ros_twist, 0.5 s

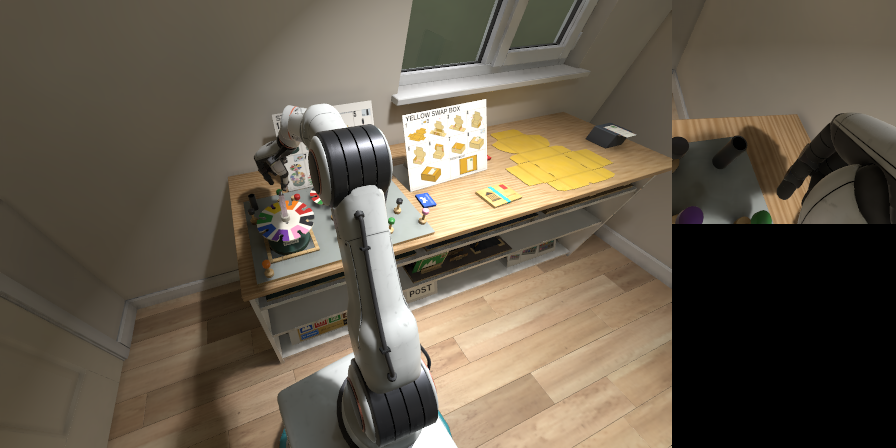R 790 -22 112, 5 -9 -99, 85 52 0, 22, tips 22 36 177, 22 97 178, 9 62 105, -14 57 94, -30 55 85. Camera 14 121 688, 62 -31 -72, -44 -90 0

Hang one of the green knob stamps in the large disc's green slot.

twist: {linear: {x: 0.001, y: 0.000, z: -0.055}, angular: {x: 0.00, y: 0.00, z: 0.00}}
gripper: {position: 0.010}
thumb: {thumb_x: -0.001, thumb_y: 0.018, thumb_z: 0.000}
index: {index_x: 0.001, index_y: -0.018, index_z: 0.000}
middle: {middle_x: 0.000, middle_y: 0.000, middle_z: 0.000}
ring: {ring_x: 0.000, ring_y: 0.000, ring_z: 0.000}
little: {little_x: 0.000, little_y: 0.000, little_z: 0.000}
